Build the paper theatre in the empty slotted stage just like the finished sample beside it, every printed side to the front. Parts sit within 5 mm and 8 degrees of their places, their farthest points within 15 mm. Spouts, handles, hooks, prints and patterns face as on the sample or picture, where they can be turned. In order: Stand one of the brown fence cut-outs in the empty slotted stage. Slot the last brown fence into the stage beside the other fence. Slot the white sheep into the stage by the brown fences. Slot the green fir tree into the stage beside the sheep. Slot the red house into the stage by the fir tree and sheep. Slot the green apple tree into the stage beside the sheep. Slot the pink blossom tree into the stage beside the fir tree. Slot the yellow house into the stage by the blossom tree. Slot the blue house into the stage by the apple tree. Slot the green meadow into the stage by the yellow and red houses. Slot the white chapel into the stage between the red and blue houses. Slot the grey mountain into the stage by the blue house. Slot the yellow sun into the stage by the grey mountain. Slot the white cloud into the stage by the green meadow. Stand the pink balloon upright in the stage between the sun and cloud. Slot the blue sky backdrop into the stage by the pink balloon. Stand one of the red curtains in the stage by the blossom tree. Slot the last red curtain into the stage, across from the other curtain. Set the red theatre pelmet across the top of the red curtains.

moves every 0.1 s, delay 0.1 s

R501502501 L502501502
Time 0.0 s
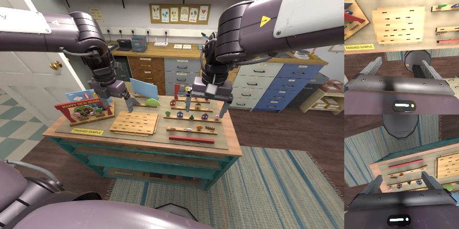C546 R526579323501600500403501525110e558488253 L438589341500600500597500474110e400504282 E515546

R501500501 L501499501
R501495502e502490490 L501495501e491495489
R502489502e503484490 L501490501e492489490
R502485501e503479490 L502485502e492484490
R501481501e502476489 L502480502e492482490
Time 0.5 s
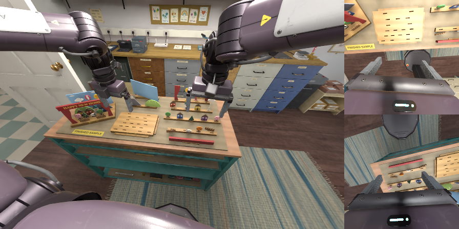C546 R526579323501600500403501525110e558488252 L438589341500600500597500474110e400504282 E515546

R501476502e502474488 L501475502e492479488
R501477502e502475489 L501477501e492479488
R501481501e503476490 L501480501e492481489
R502483501e502476490 L502482502e491482490
R502482502e502475489 L502481503e491482490
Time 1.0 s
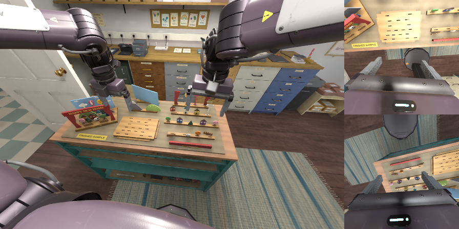C546 R526577323501600500403501525110e558487252 L438588341500600500597500474110e401504282 E515546

R501481502e502475489 L501481502e491481489
R501482501e503476490 L501482501e491481489
R501482501e503476490 L502481501e491481489
R501481502e503476490 L502480502e491481489
R501481502e503476489 L501481502e491481489
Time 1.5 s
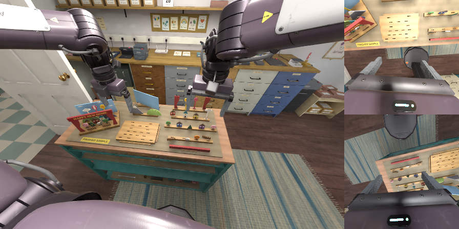C546 R526577323501600500403501525110e558487253 L438588341500600500597500474110e401504282 E515546

R502482501e503476489 L501482502e491482489
R502483501e503476489 L502482502e490482489
R501482502e503475489 L502481502e490482489
R501482502e502475490 L501481502e490481489
R501481502e503475489 L501481502e490481489
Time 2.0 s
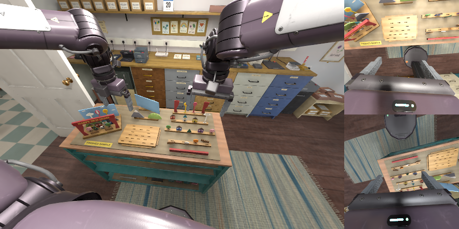C546 R526578324501600500403501525110e558488253 L438588341500600500597500474110e401504282 E515546

R502482502e503475489 L502481502e490481489
R502484502e503475490 L502484502e490482489
R501489501e504478491 L502489502e489485490
R501495501e504486491 L501495501
Re503493489
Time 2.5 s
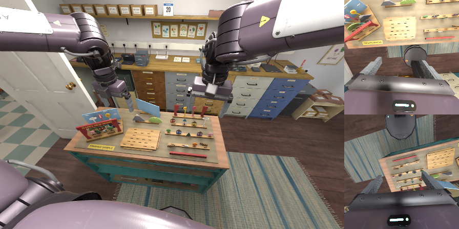C546 R526579324501600500403501525110e558488254 L438590341500600500597500474110e401505283 E515546

L501500502
hold
hold
hold
B501501502
B503503510
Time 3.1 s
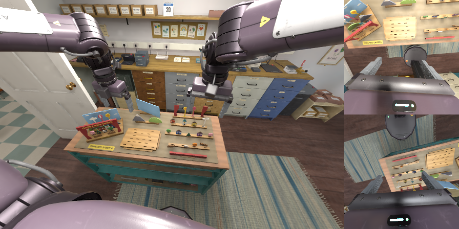C546 R526579323501600500403501525110e558488254 L438590341500600500597500474110e400504283 E515546

B507506521
B510509532
B513512542
B516514550
B518517558
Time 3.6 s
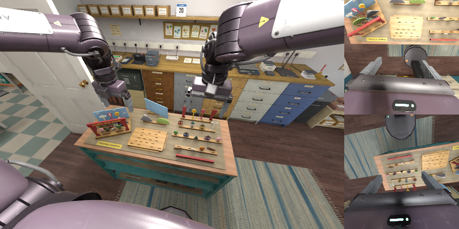C546 R526579324500600500403500525110e556488257 L438589342500600500597500474110e398504283 E515546

R500501502 B520519565
B521521570
B522522574
B524523577
B526523579
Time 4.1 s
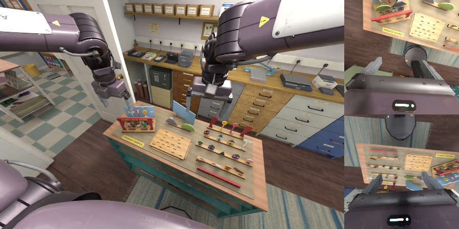C546 R527580322501600500403501525110e558487253 L438590340501600500597499474110e399504277 E515546

B523522575
B521521573
B520520569
B518519564
B516517557
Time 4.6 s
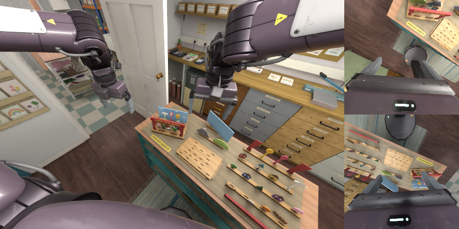C546 R528579320500600500403500525110e560487250 L440589338500600501597500474110e399504277 E515546

B515514549
B513511539
B510508529
B506505519
B502502509
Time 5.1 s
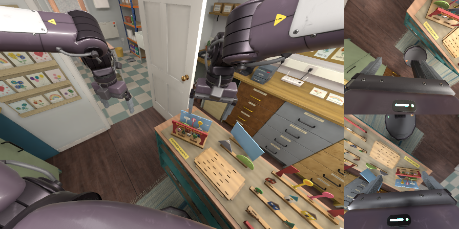C546 R529579320501600500403501525110e563487247 L441589337501600500597500474110e402504277 E515546

hold
hold
hold
hold
hold
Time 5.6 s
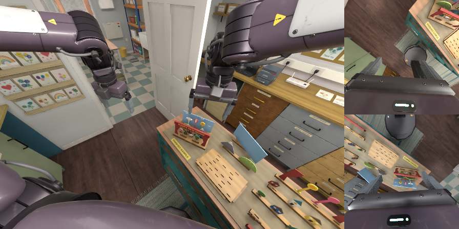C546 R528579320501600500403501525110e562487247 L440589338500600500597500474110e402504278 E515546

L502502501 E495499
E474497
E442494
E411490
E392488
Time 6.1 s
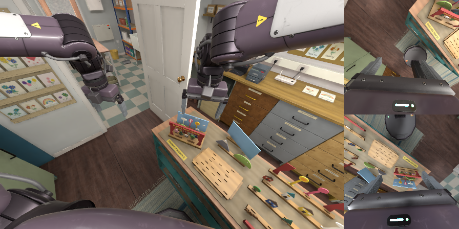C545 R514579324501600500401501510110e558487257 L424590328500600500599500489110e395504263 E506545

E392488
E411490
E445494
hold
hold
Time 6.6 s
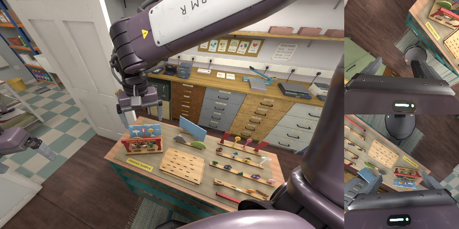C542 R467581321500600500407501464110e537489281 L386591283500600500593500536110e390506212 E479542

hold
hold
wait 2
R503502503500501500460
R505502506500503500460
R512501513500507500460
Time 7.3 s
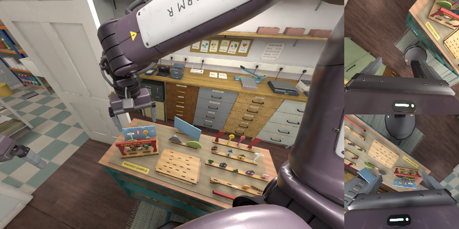C542 R466581320501600501407501463110e537489282 L384591281500600500593500537110e390506210 E478542

R520501521500512500500
R530502530500516500500
R537504537499519500460e516504514
R543509540499521501460e524511526
R546516541500521500460e528516530
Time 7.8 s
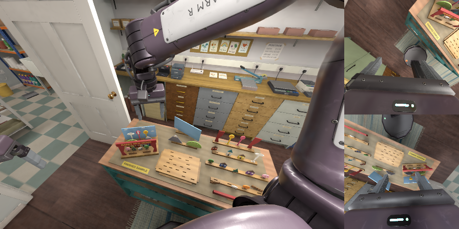C542 R481582335500600500400500491060e547492291 L385591281500600500593500537110e390506210 E478542

R549523539500521500467e530522532
R550529536500521500500e534528533
R551534533501521499500e537535532
R554536530501521499500e537535525
R556536526500521500500e537532516
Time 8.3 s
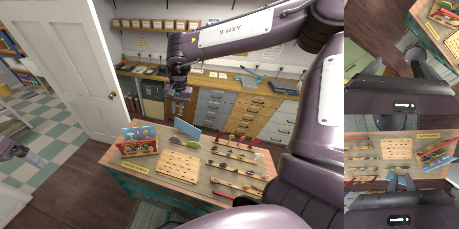C542 R508596353500600500405500532020e568509308 L384591281500600500593500537110e390506209 E478542

R557535522500521500500e536528508
R559536517500521500500e538530502
R559537511500521500500e539530496 L500501502
R560537503500521500500e542532490
R559536497501521500500e545537484
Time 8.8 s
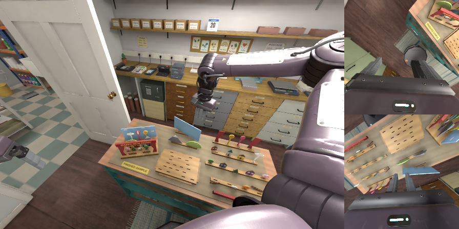C542 R541616362499600500426500567020e591528309 L384591281500600500593500537110e389506209 E478542

R558536489500521499500e546542477
R557536482500521499500e544546470
R554537476500521500500e542551462
R550537471500521500500e537548455
R549537467500521500500e530541450
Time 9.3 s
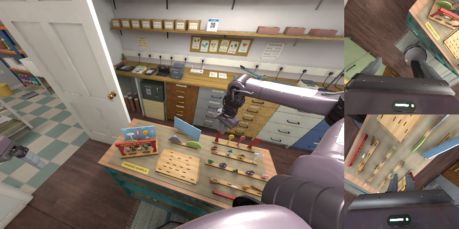C542 R572636352499600500459499591020e613555291 L384591281500600500593500537110e389506209 E478542

R545536463500521500500e524532447
R543537459500521500500e519514446
R542536457500521499500e515498447
R541536454500522499500e511494446
R537536453500521500500e506497448
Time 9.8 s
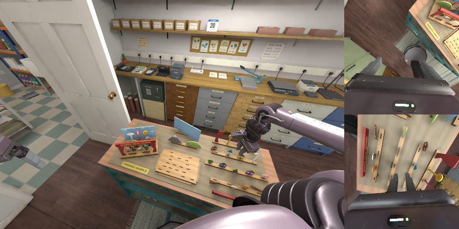C542 R596655329500600501499499600020e622561264 L383591281500600500593500537110e389506210 E478542

R533537452500521500500e502500450
R530538453500521500500e500500451
R525536459500519500500
R519534467500516501500e498493478
R513529479500511500500e500488494
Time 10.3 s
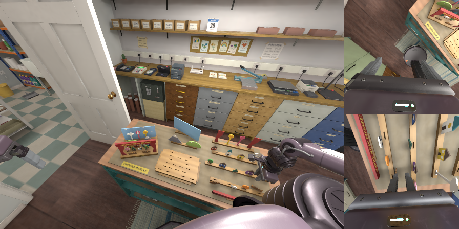C542 R612674304500600501537499593020e622560248 L383591281500600500593500537110e389506211 E478542

R507522490500506500500e501489502
R503514497e500491502
R501507500e500493499
R501504500e500494497
Re500493498
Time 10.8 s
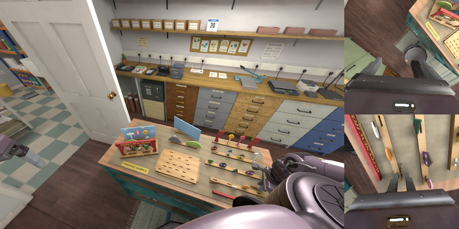C542 R615681299500600501544499590020e623556252 L383591281500600500593500537110e389506210 E478542

hold
hold
hold
hold
hold
hold
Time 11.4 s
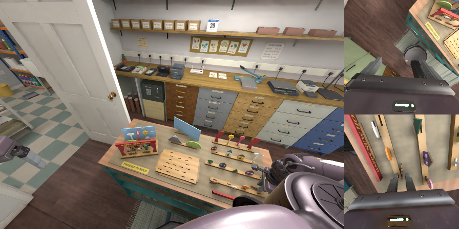C542 R615682299500600501544499590020e623556253 L383592281500600500593500537110e389506210 E478542

R501504502
hold
R501504502499501500500
hold
R501503501500500500500
hold
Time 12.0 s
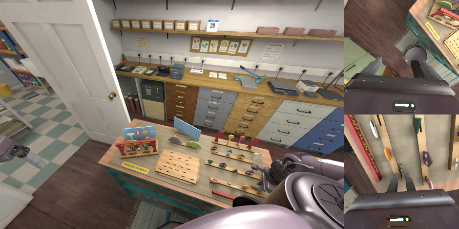C542 R615683299500600501545499589020e623557254 L383592281500600500593500537110e389506210 E478542

R500503501500501500500
R500505502499504500500
R500509502499505501500e500498502
R500513502499504501500e500498505
R500515502e499497508
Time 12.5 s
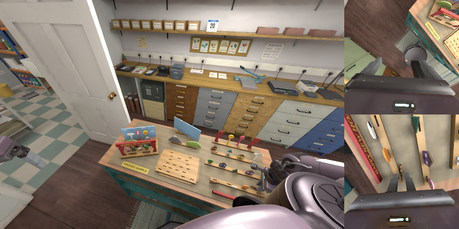C542 R615685299500600500550500587020e623557259 L383592281500600500593500537110e389506211 E478542

R501513501e500497505
R501509501e500497500
R500506501e500496499
R500505500e500496497
Re500494496
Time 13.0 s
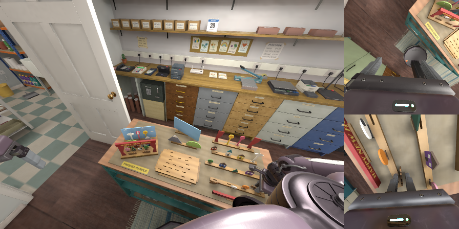C542 R615689299500600500550500586020e622557264 L383592281500600500593500537110e389506210 E478542

hold
hold
R501502501500500500480
hold
hold
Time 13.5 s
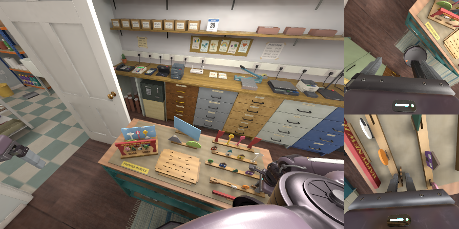C542 R615688299500600500550500587020e622556264 L383591281500600500593500537110e389506210 E478542

hold
hold
hold
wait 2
R501498501
R501492501
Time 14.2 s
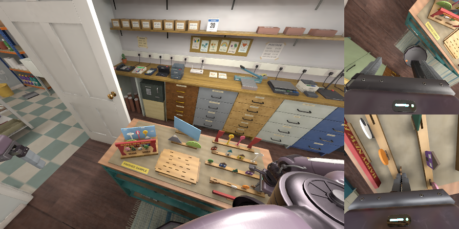C542 R615688299500600500550500587003e622555264 L383591281500600500593500537110e389506210 E478542

R499479502e501484477
R496468502
R487467503499499500500
R475472506500498500500
R461484508500497500500
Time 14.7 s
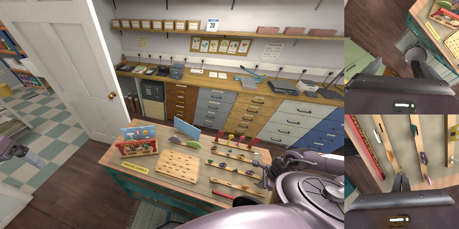C542 R611673300500600500549500587003e622548254 L383591281500600500593500537110e389506211 E478542

R450496510499496500500e500506508
R443501512499496500500e500512519
R439502513500497501500
R438502512500496501500
R439502510500496500500
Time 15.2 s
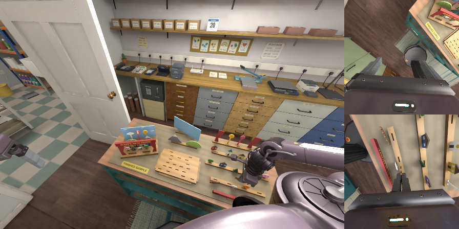C542 R580669305500600500543500590003e621554270 L383591281500600500593500537110e389506210 E478542

R439502510500496500500
R439502511500496501500
R439502512500497501500e468516558
R439502512500497500500e459515560
R440503513500496499500
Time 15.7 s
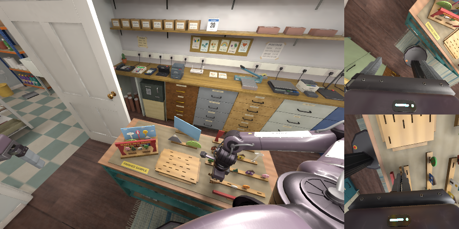C542 R546670310500600501537500593003e607565301 L384591281500600500593500537110e389506210 E478542

R441506510500496500500
R448511509500496501500
R457518507500497501500
R471521505500498500500
R483521504
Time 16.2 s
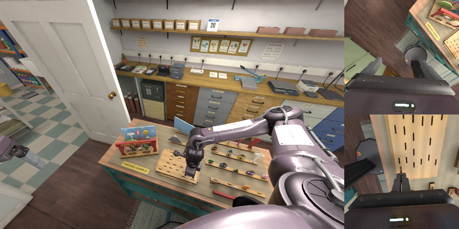C542 R518676314500600500530500595003e584574318 L384591281500600500593500537110e390506209 E478542

R493516503500499501500
R499509502
hold
R501503502
hold
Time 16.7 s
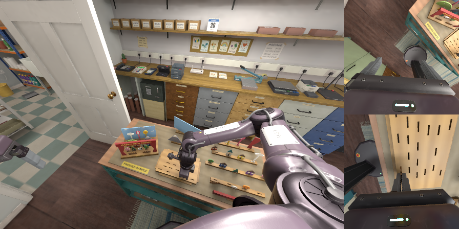C542 R514681315500600501529499596003e581576319 L384591281500600500593500537110e389506210 E478542

hold
hold
hold
R500504501499500500500
R499507500
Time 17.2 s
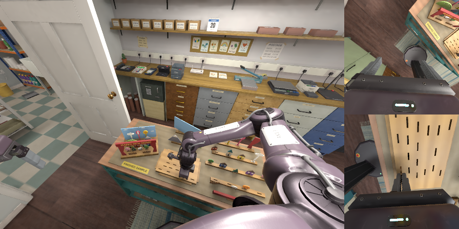C542 R514681315500600500529500596003e581577319 L384591281500600500593500537110e389506210 E478542

R499508501
R500508501
R500507501
R501507502
R501508501
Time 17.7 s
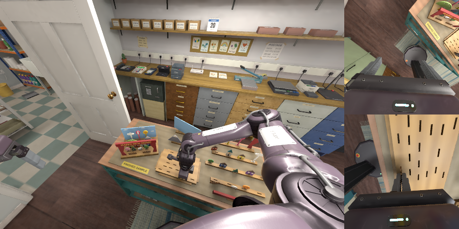C542 R514684315500600500529500596003e579578319 L384591281500600500593500537110e390506210 E478542

R501509501
R501510501
R501511501
R501509501
hold
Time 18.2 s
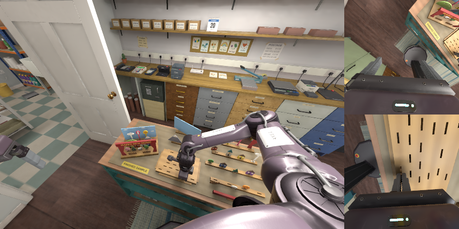C542 R514687315499600500529500596003e579580319 L384591281500600500593500537110e389506210 E478542

hold
hold
R501506501499500499510
hold
hold
hold
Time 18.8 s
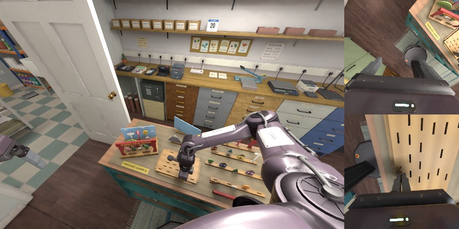C542 R514687315499600500529500596003e579580319 L384591281500600500593500537110e389506210 E478542

hold
hold
R501499501
R501494501
R502488501
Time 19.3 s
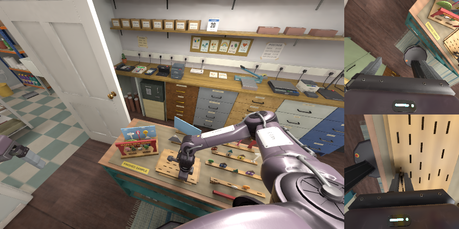C542 R514687315500600500529500596013e579579319 L384591281500600500593500537110e390506209 E478542

R504482501
R511483500500499500507
R521491498500497500500
R533498495499495500500e524488489
R546501492499494500500e534485481
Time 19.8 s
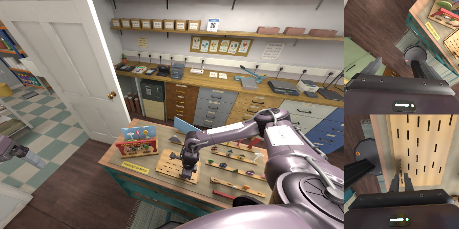C542 R521679314500600500526500597013e589573315 L384591281500600500593500537110e390506210 E478542

R553502491500494500500
R556502491500494500500
R553502491500494500500
R546502492500494500500
R535504494499495500500
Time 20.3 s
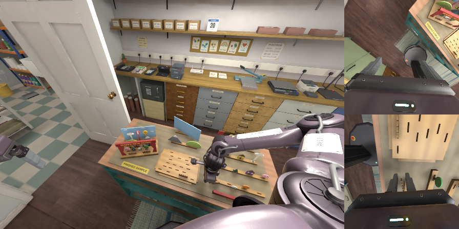C542 R549679308500600500515500599020e610565296 L384591281500600500593500537110e389506210 E478542

R523506497499496500500
R513506500
R506507501
R502507501
hold
